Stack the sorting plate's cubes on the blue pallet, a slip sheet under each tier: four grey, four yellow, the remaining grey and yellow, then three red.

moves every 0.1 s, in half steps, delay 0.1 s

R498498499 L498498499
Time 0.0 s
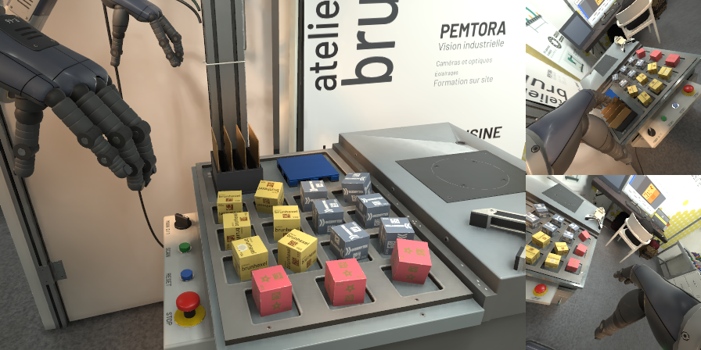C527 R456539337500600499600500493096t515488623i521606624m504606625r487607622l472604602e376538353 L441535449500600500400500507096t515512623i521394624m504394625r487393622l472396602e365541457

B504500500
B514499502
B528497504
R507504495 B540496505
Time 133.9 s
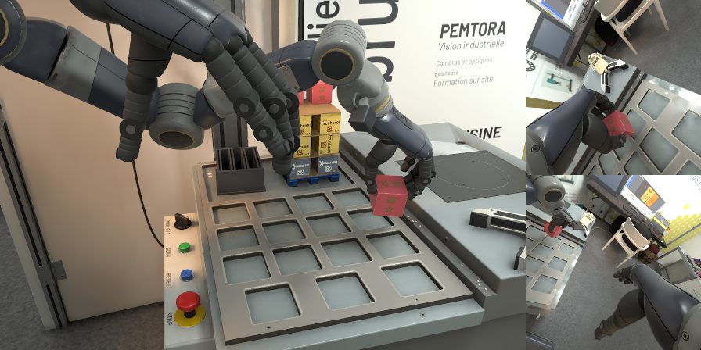C527 R487528322500600499600500496096t515488623i521606624m504606625r487607622l472604602e414528351 L547575395494598520401492509042t516483624i521426625m504426626r487426622l472430609e460554419

L458464589492488498500t500484497m500505499r500502500
L459464587492488498500i500509499
L460464588493488496500i500508499e465498535
L459464590493488496500t499485498e465494535
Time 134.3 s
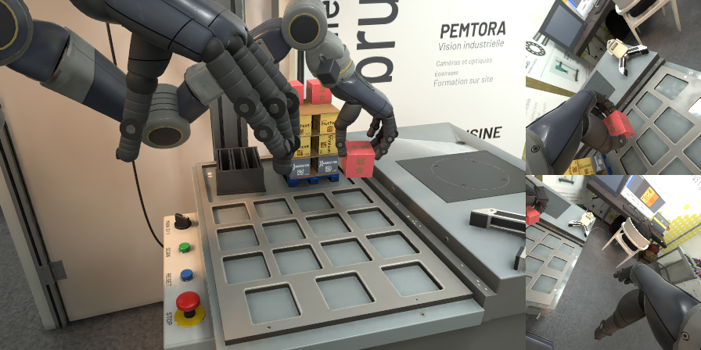C527 R487528322500600499600500496096t515488623i521606624m504606625r487607622l472604602e414528351 L538567415495599513400495500042t516483624i521426625m504426626r487426622l472430609e451556426

L458464589492488498500e470494531
L459464587490488497500t499486498e473492528
L460462588493488496500m500504499e473488528
L459462590493488496500t500486498i500507499
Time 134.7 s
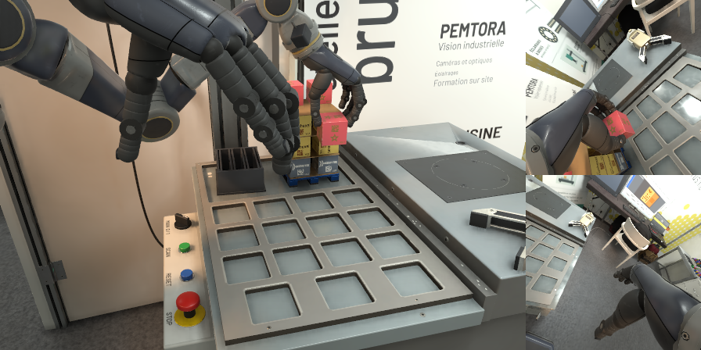C527 R487528322500600499600500496096t515488623i521606624m504606625r487607622l472604602e414528351 L530560435498600506400498491043t515484625i521426626m504426626r487426622l472430609e444555434

L459464587494490499500t500487498
L461468584496492500500
L463474576497494498500
L469486563
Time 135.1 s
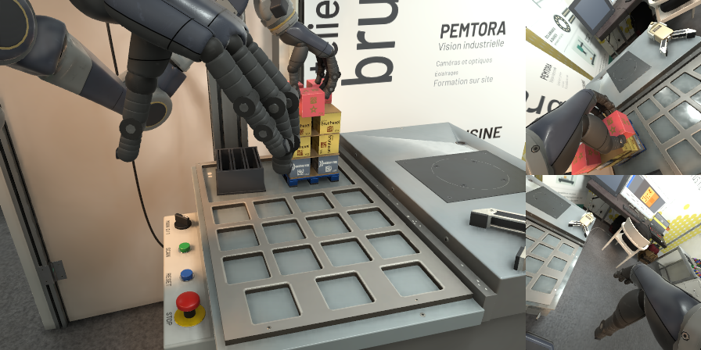C527 R487528322500600499600500496096t515488623i521606624m504606625r487607622l472604602e414528351 L521552455499600501401499484043t515484625i521426626m504426626r487426622l472430609e439551440

L481502540
L490516517
L495514504
hold
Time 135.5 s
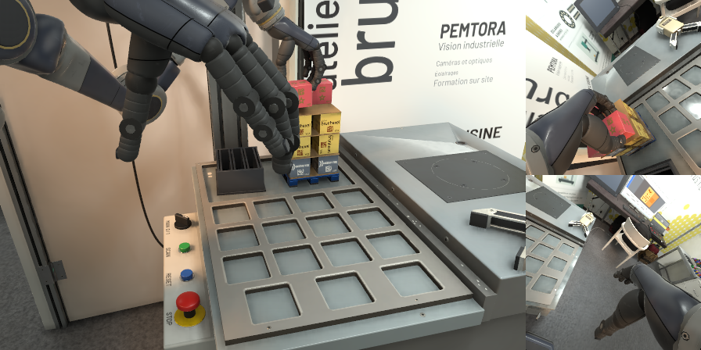C527 R487528322500600499600500496096t515488623i521606624m504606625r487607622l472604602e414528351 L517553464500600500402500482043t515484625i521426626m504426626r487426622l472430609e436550441

hold
hold
L500506500500498500500t500493499i500504499m500502499r500501500
L500514500499498502500t500499500i500501500m500501500r500501500
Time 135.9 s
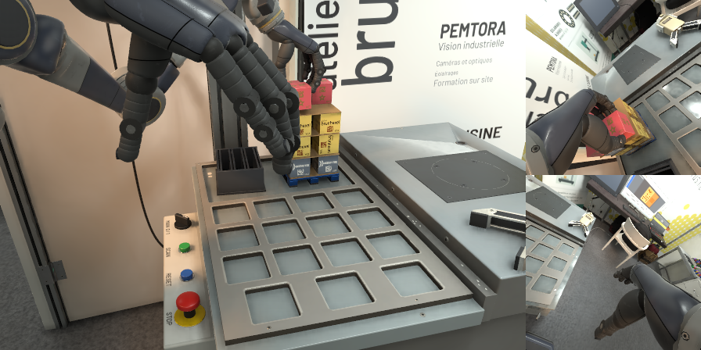C527 R487528322500600499600500496096t515488623i521606624m504606625r487607622l472604602e414528351 L517554465500600500402500482043t515484625i521426626m504426626r487426622l472430609e435551441

L499512497t500501500i500498500m500498500r500498500l500498500
L499504497t500502500i500497500m500497500r500497500l500497500
Lt500503500i500496500m500496500r500495500l500495500
L497494498t500505500i500494500m500494500r500493500l500491500
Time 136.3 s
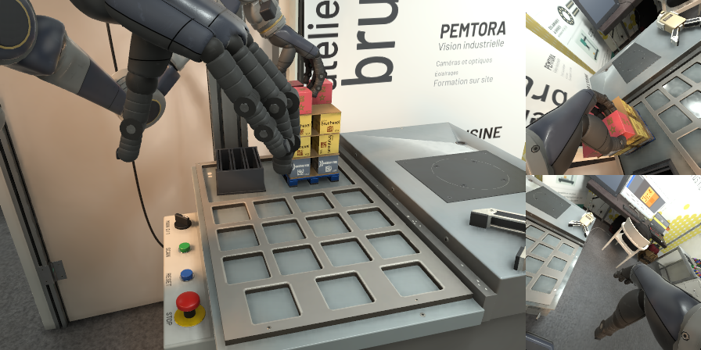C527 R487528322500600499600500496096t515488623i521606624m504606625r487607622l472604602e414528351 L517556465499600499402499481048t515486625i521423626m504423626r487424622l472428609e435552441

L498474496t500503500l500489500
L499454490e508474514
L502456459t500508500i500490500m500490500r500490500l501490500e510484506
L504472423t500511500i500488500m500487500r500488500l501490498e514502492
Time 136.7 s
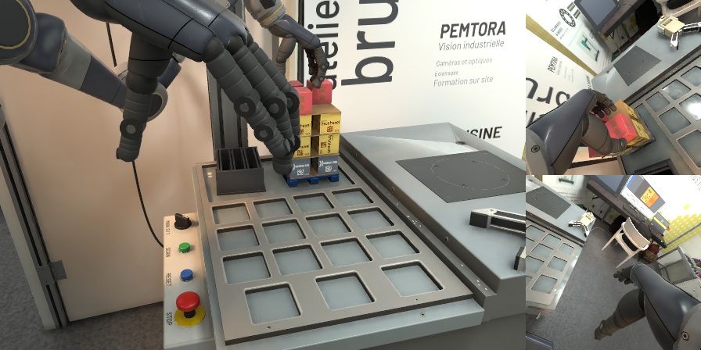C527 R487528322500600499600500496096t515488623i521606624m504606625r487607622l472604602e414528351 L517550463499600500402499481057t515490625i521418626m504418626r487417622l472416609e436549442

L509498405e512520479
L509520400l500495498e508532472
L507532399500500500500
L507532399
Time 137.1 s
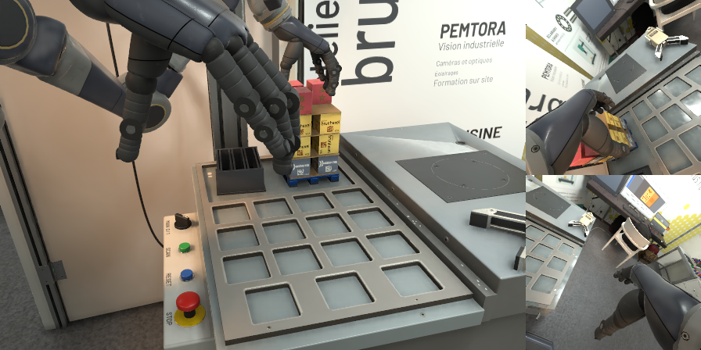C527 R487528322500600499600500496096t515488623i521606624m504606625r487607622l472604602e414528351 L519551442499600500402499481079t515500625i521406626m504405626r487406622l473408608e439552438

L507532399
L507532399
L507532399e510524468
L507532399e511520470
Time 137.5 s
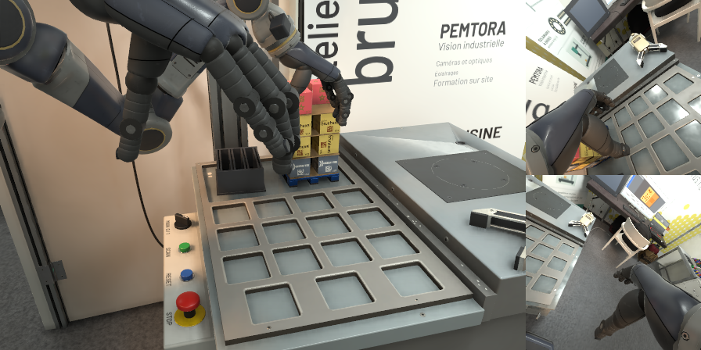C527 R487528322500600499600500496096t515488623i521606624m504606625r487607622l472604602e414528351 L521559420499600500402499481080t515501625i521406626m504405626r487406622l473405607e441560430

L507530399e515520467
L506530401501500498500e516518465
L507530404e516514465
L507528411e518510466
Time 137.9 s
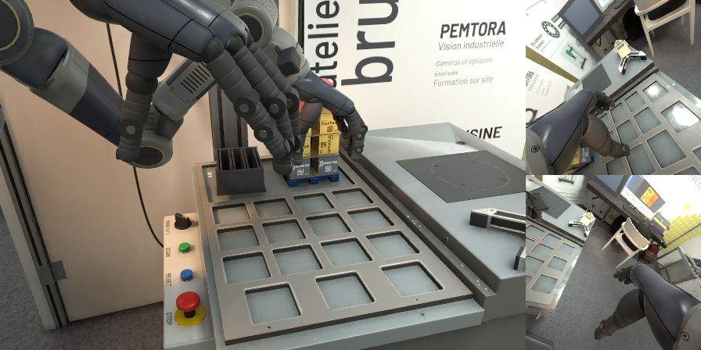C527 R487528322500600499600500496096t515488623i521606624m504606625r487607622l472604602e414528351 L523566398500600501402500481080t515501625i521406626m504405626r487406622l473405607e444564423

L505522430e516508474
L503516453e510506483
L500506477
L498500492
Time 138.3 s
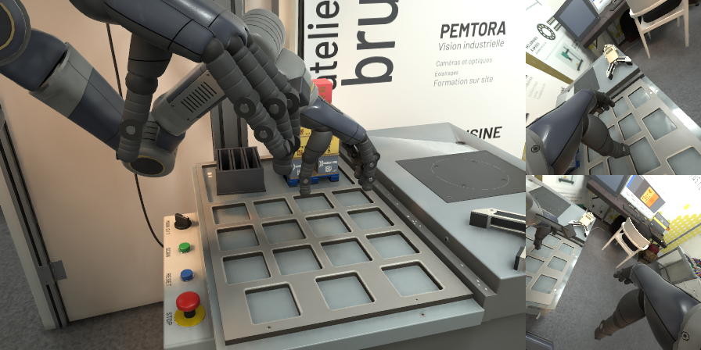C527 R487528322500600499600500496096t515488623i521606624m504606625r487607622l472604602e414528351 L525571385500600501402500481080t515501625i521406626m504405626r487406622l473405607e448566417

hold
hold
hold
hold
